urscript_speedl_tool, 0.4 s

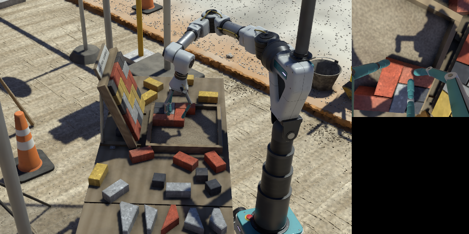R -19 1342 1936, -21 98 1, -95 -20 24, 45, tips 0 -57 200, 13 8 199, -12 8 199. Base. Camera 2288, 0 58 82, 100 0 0

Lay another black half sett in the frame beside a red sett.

speedl(in_tool([0.259, -0.065, 0.014, 0.14, -0.08, 1.08]), a=5)
rq_move(181)
set_thumb([0.000, -0.009, -0.002])
set_index([0.003, -0.002, 0.004])
set_middle([-0.002, 0.000, 0.003])
set_base([0.000, 0.000, 0.000])
